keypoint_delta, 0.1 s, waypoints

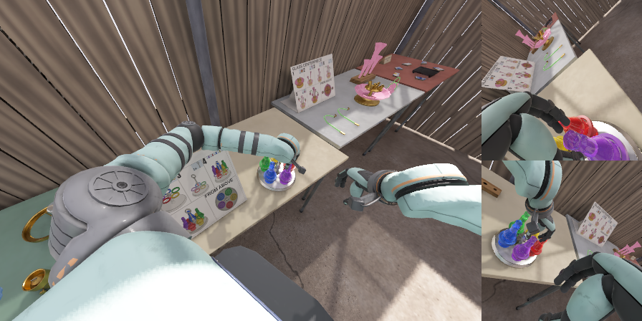R 266 393 214, 0 100 0, 10 0 100, 38, tips 12 14 105, 20 65 106, 6 64 105. L 190 524 424, -1 100 6, -62 4 -78, 35, tips 13 -16 105, 20 -63 105, 5 -63 105. Base. Head 37 47. Camera 676, -2 76 65, 100 3 0

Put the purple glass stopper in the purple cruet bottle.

R501501501498500495501500504t500500500i500500500m500500500 L487439507504499505498499498t500500500i500500500m500499500 B500500500 E497499
